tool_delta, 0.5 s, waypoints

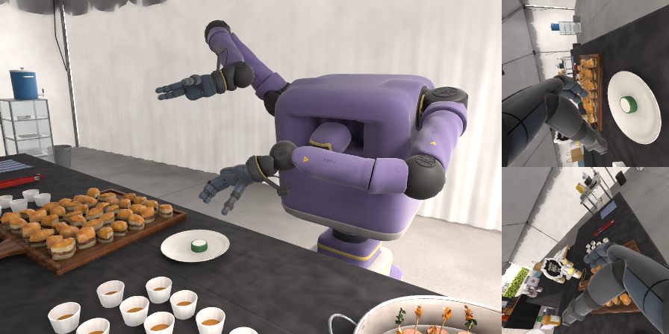R -206 35 949, -58 12 -81, -75 32 58, 83, tips 17 -11 104, 26 92 107, 7 92 107. L -81 300 796, -63 65 -42, 60 6 -80, 77, tips 17 6 106, 26 -86 107, 7 -86 107. Camera 429, 0 25 97, 100 -1 0

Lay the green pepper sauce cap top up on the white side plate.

done
